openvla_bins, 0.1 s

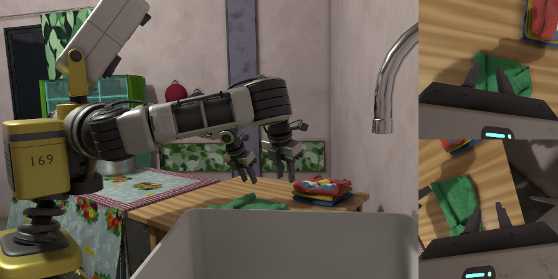R 230 110 1018, 22 87 43, 65 20 -73, 33. L 150 148 1270, 40 82 42, 66 6 -75, 38. Base. Camera 400, -5 -99 -12

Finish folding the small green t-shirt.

128 128 128 128 128 128 77 129 132 132 126 126 127 87 128 128 128
